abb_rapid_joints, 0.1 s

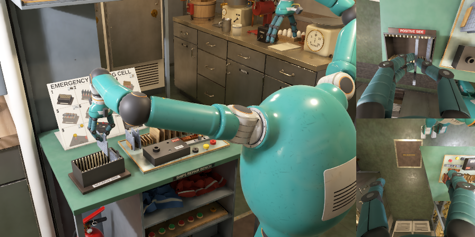R joints 156 80 -104 92 135 -115 -44, 329 -271 457, 0 0 -100, 0 100 0, 126, tips 0 -75 146, 12 74 147, -12 74 147. L joints 103 98 -94 87 -76 83 -78, 446 523 176, 9 5 -99, 5 -100 -5, 0, tips 0 9 145, 12 -7 146, -12 -7 146. Torso joints 481. Base. Camera -717 938 843, 75 -49 -45, -55 -83 -1
T_ROB_R: MoveAbsJ [155.6,79.5,-103.5,91.7,135.1,-114.6,-43.8], vmax, fine, tool0;
T_ROB_R: g_MoveTo 126.1;
T_ROB_R: Set_thumb [0.0,-74.9,145.6];
T_ROB_R: Set_index [11.5,73.6,146.7];
T_ROB_R: Set_middle [-11.5,73.6,146.7];
T_ROB_L: MoveAbsJ [102.7,97.7,-94.1,87.4,-76.3,83.0,-78.2], vmax, fine, tool0;
T_ROB_L: g_MoveTo 0.0;
T_ROB_L: Set_thumb [0.0,8.9,144.6];
T_ROB_L: Set_index [11.5,-7.4,146.3];
T_ROB_L: Set_middle [-11.5,-7.5,146.2];
Set_torso [481.4];
Set_base [0.0,0.0,0.0];

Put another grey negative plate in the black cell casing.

T_ROB_R: MoveAbsJ [155.6,79.6,-103.5,91.7,135.1,-114.6,-43.8], vmax, fine, tool0;
T_ROB_L: MoveAbsJ [101.5,97.8,-94.4,88.0,-76.6,81.5,-77.9], vmax, fine, tool0;
T_ROB_L: Set_thumb [0.0,-9.5,134.6];
T_ROB_L: Set_index [11.5,8.5,138.3];
T_ROB_L: Set_middle [-11.5,7.6,139.0];
